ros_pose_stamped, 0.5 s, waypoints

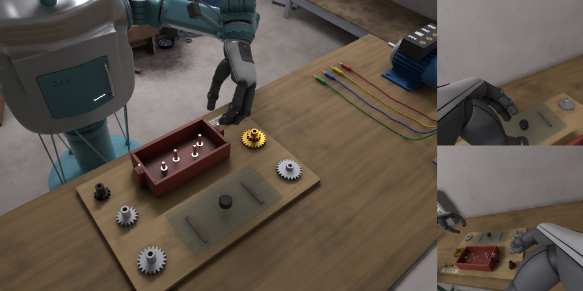R 436 -205 294, -12 82 -56, 98 0 -21, 96, tips 15 -12 123, 21 106 124, 4 106 125. L 662 162 194, 4 -51 -86, -100 0 -5, 35, tips 15 -22 124, 24 -72 125, 7 -72 125. Camera 1074 -132 655, -55 39 -74, 56 83 3
right_pose: {position: {x: 0.4361, y: -0.2046, z: 0.2938}, orientation: {x: -0.658, y: -0.589, z: -0.260, w: 0.391}}
right_gripper: {position: 0.0960}
right_thumb: {thumb_x: 0.0150, thumb_y: -0.0120, thumb_z: 0.1231}
right_index: {index_x: 0.0212, index_y: 0.1056, index_z: 0.1243}
right_middle: {middle_x: 0.0040, middle_y: 0.1063, middle_z: 0.1253}
left_pose: {position: {x: 0.6621, y: 0.1623, z: 0.1944}, orientation: {x: 0.676, y: -0.686, z: 0.206, w: 0.172}}
left_gripper: {position: 0.0350}
left_thumb: {thumb_x: 0.0152, thumb_y: -0.0218, thumb_z: 0.1240}
left_index: {index_x: 0.0236, index_y: -0.0718, index_z: 0.1252}
left_middle: {middle_x: 0.0066, middle_y: -0.0717, middle_z: 0.1249}

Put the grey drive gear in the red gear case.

right_pose: {position: {x: 0.4362, y: -0.2047, z: 0.2939}, orientation: {x: -0.658, y: -0.589, z: -0.261, w: 0.391}}
left_pose: {position: {x: 0.6725, y: -0.0223, z: 0.1331}, orientation: {x: 0.565, y: -0.822, z: 0.056, w: 0.045}}
left_gripper: {position: 0.0354}
left_thumb: {thumb_x: 0.0153, thumb_y: -0.0213, thumb_z: 0.1241}
left_index: {index_x: 0.0236, index_y: -0.0721, index_z: 0.1252}
left_middle: {middle_x: 0.0067, middle_y: -0.0712, middle_z: 0.1249}
